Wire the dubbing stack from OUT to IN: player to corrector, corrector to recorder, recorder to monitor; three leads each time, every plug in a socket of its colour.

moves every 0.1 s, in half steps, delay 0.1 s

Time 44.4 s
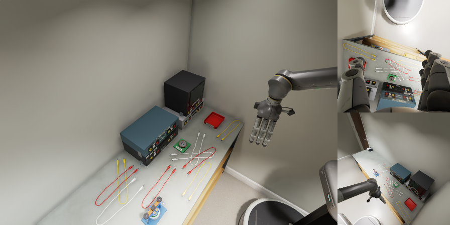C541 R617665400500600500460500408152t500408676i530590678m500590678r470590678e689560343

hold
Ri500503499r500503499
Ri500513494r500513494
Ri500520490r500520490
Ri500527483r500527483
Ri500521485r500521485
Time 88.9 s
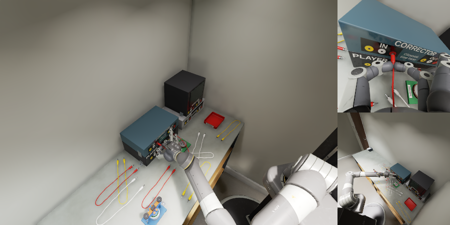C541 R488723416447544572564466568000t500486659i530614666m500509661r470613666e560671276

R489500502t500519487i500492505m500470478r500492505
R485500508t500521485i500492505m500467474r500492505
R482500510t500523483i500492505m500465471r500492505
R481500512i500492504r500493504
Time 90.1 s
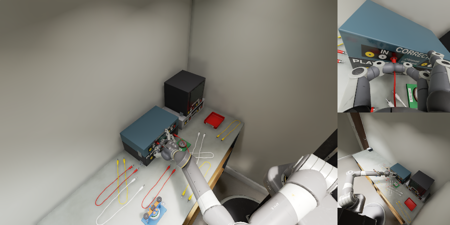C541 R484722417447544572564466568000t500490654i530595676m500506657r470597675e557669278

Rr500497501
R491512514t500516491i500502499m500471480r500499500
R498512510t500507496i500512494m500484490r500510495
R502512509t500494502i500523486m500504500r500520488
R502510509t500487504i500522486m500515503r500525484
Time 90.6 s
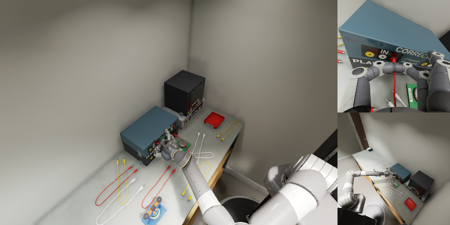C541 R484722417447544572565466568000t500490654i530598675m500506657r470598675e558669278

Rt500487504i500516489m500516504r500518487
R503506506i500510492m500516506r500511491
R508498503499500499500t500496501i500506495m500514506
R522476494492502494500m500504501r500505496
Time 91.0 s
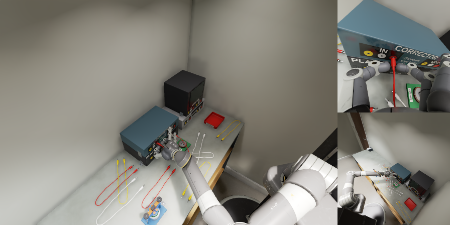C541 R485723418447545572564466568020t500477658i530622659m500521660r470621661e558669279

R539466492484504488500m500499500r500503497
R548472506477504483500m500497499r500504497e480364531
R548482521473504479500e479374551
R558488529469504474500r500501499e480372571
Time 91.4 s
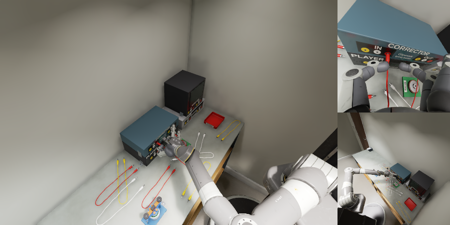C541 R493717418454558567563469571022t500477658i530624657m500522660r470625657e554644284

R577488536466502471500m500499500e486364593
R598488541465498470500
R612492539469490474500r500502498
R621498534473482479500r500503497
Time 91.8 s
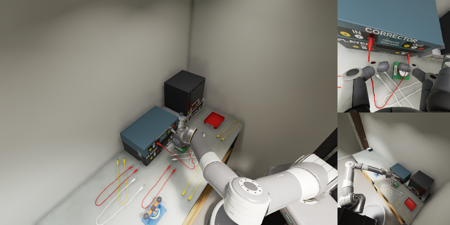C541 R511715425467580550556474578021t500477658i530624657m500521660r470622659e553619304

R625508526478476482500
R624520519481472485500
R616540510482470486500e515450607
R607556503482468486500
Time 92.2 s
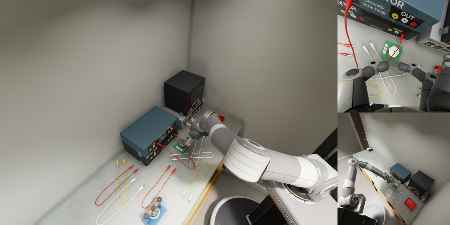C541 R538719430470590531537481591021t500477658i530624657m500521660r470622659e556605326

R599570497484466485500
R591578491484466485500
R576576489487470485500
R560566489489474488500
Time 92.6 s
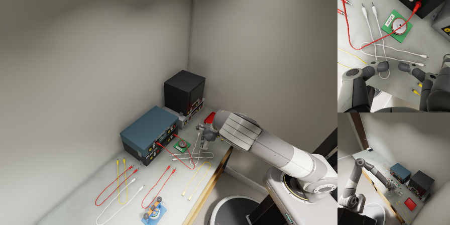C541 R557732428473595515514489598021t500477658i530624657m500521660r470622659e556605343

R542548490492480491500
R527532495493488493500
R514516495498494494500
R504504499
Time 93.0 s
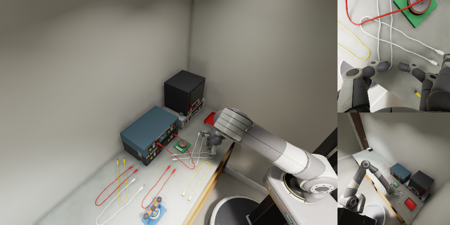C541 R568744426479598504498495600021t500477658i530624657m500521660r470622659e555611354

hold
hold
R497516500
R496532498
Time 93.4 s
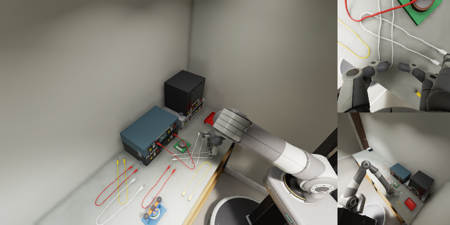C541 R568745426479598505497495600021t500477658i530624657m500521660r470622659e554612354

R500540500
R503538500e491536516
R506532500e492528512
R506524500e495520510
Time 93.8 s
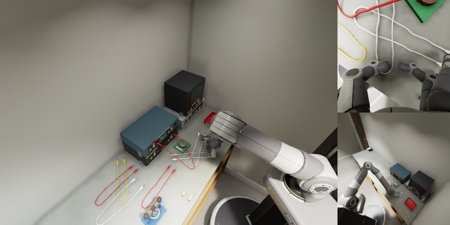C541 R568753426479598504497495600021t500477658i530624657m500521660r470622659e552619357

R504512502e498512507
Re500504503
hold
hold
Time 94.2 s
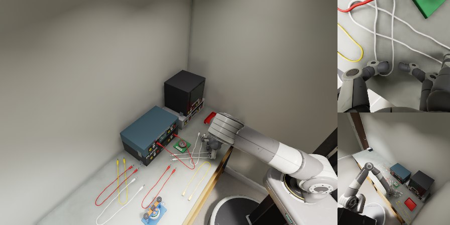C541 R569755426479598505497495600020t500477658i530624657m500521660r470622659e552620358

Rt500505500m500495500r500502498
hold
Rm500495500
Rt500503500m500495500r500503497
Rt500503500m500495500
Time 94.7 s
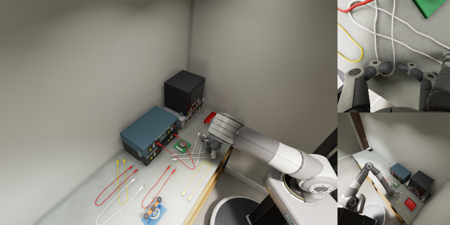C541 R569755426479598505497495600010t500482658i530624657m500515660r470621660e552620358

Rt500503500m500495500
Rt500504500m500495500
Rt500504500m500495500
Rt500504500m500495500
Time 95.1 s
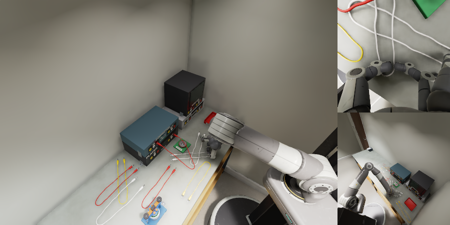C541 R569755426479598505497495600001t500485658i530624657m500509660r470621661e552620357

Rt500504500m500495500
Rt500504500m500495500
Rt500505500
hold
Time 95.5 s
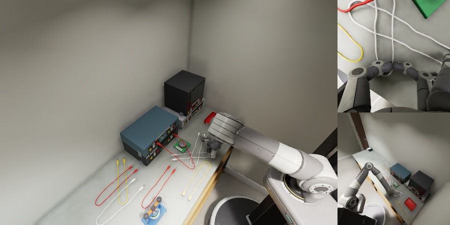C541 R569755426479598505497495600000t500488659i530624657m500506661r470621661e552620357

Rt500504497i500499501m500492495
Rt500513491i500494505m500478485r500501499
Rt500520485i500493506m500468473r500497503
Rt500523483i500492506m500465469r500493505
Ri500492506r500492506
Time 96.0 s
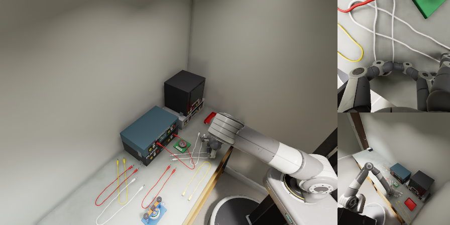C541 R569755426479598505497495600000t500489659i530619662m500507661r470618663e552620357

R500502500i500492506r500492506
R500502500499500501500i500492505m500464469r500492505
Ri500492505r500492505
Rt500523482i500492505r500493505
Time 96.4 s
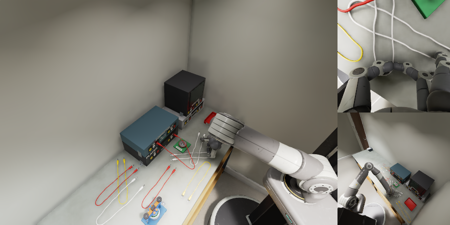C541 R569755426479598505497494600000t500489659i530608669m500506662r470614666e552620358

Ri500492505m500464468r500492505
Ri500492505
R500500497i500494503r500492505
Ri500497501r500492505
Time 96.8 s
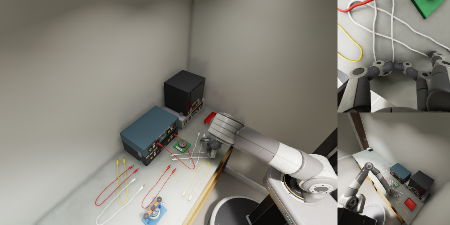C541 R569755426479598506497494600000t500489659i530599675m500506662r470612667e552619357

Rr500492505
Ri500498501r500492505
Ri500497501r500492505
Rr500492505
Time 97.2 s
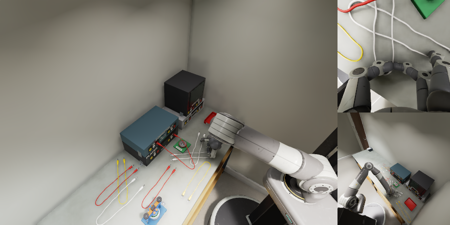C541 R569755426479598506497494600000t500489659i530596676m500506662r470611668e552619357

hold
R500500497r500492505
R506488498499500501500
R516472499500500503500r500492505
